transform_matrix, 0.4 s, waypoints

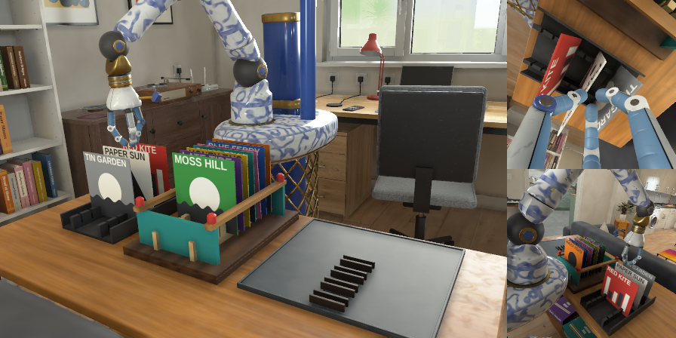R 488 -123 230, -5 1 -100, 100 1 -5, 14, tips 0 -15 146, 13 7 146, -13 8 146. Base. Camera 1295 792 502, -80 -52 -30, -53 85 -4
matrix: -0.006 0.998 -0.055 0.488 1.000 0.007 0.008 -0.123 0.009 -0.055 -0.998 0.230; gripper: 0.014; thumb: 0.000 -0.015 0.146; index: 0.013 0.007 0.146; middle: -0.013 0.008 0.146
base: 0.000 0.000 0.000

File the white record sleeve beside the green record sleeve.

matrix: -0.001 0.999 -0.054 0.482 1.000 0.002 0.003 -0.161 0.003 -0.054 -0.999 0.224; gripper: 0.015; index: 0.014 0.007 0.146; middle: -0.013 0.008 0.147
